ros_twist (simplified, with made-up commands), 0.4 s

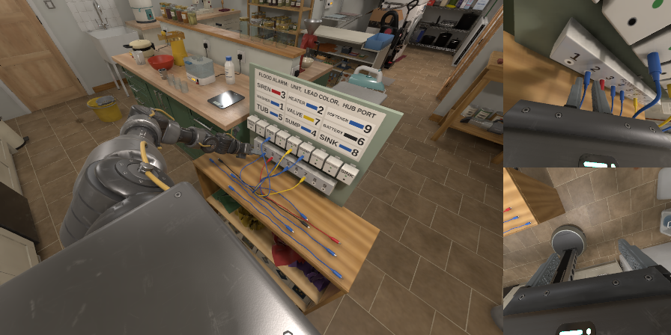R 393 -382 441, 0 0 -100, 0 -100 0, 110. L 590 554 109, 79 -26 -56, 7 -86 50, 19. Base. Head 48 47. Camera 106 59 745, 45 51 -73, 74 -67 0

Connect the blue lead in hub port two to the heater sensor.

right_twist: {linear: {x: 0.000, y: 0.000, z: 0.000}, angular: {x: 0.00, y: 0.00, z: 0.00}}
right_gripper: {position: 0.110}
left_twist: {linear: {x: -0.138, y: -0.033, z: 0.146}, angular: {x: 0.18, y: 0.00, z: -0.22}}
left_gripper: {position: 0.019}
cmd_vel: {linear: {x: 0.000, y: 0.000}, angular: {z: 0.000}}
head: {pan: 0.00, tilt: 0.00}
